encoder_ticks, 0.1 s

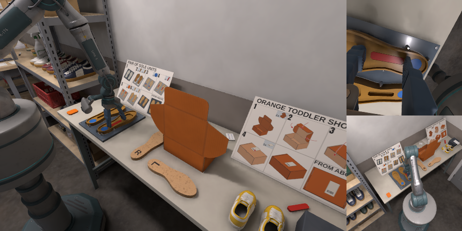R joints 42 47 117 -9 24 -106, 338 -303 38, -15 5 -99, -94 31 16, 82. Torso joints 303. Base. Camera -268 -917 613, 78 31 -54, 37 -93 1
2531,2585,3380,1947,2321,842,82,303,0,0,2048

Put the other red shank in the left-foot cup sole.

2531,2574,3385,1949,2327,840,82,303,0,0,2048
